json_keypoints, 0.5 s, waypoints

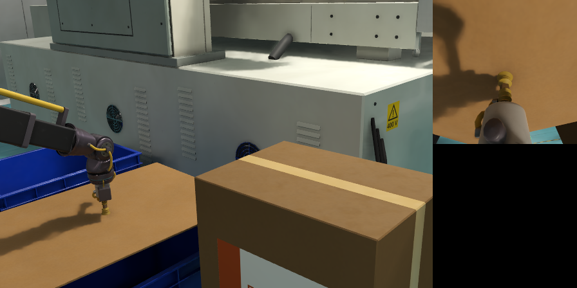R 651 107 402, -1 0 -100, 93 -36 -1, 0. Camera 81 -1019 988, 63 71 -31, 74 -67 -5
{"arm": {"points": [651.9, 106.9, 521.9, 641.9, 110.5, 402.0, 660.6, 103.3, 401.9]}}

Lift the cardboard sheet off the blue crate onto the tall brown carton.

{"arm": {"points": [656.2, 87.2, 714.7, 647.2, 90.4, 594.7, 665.9, 83.4, 594.7]}}
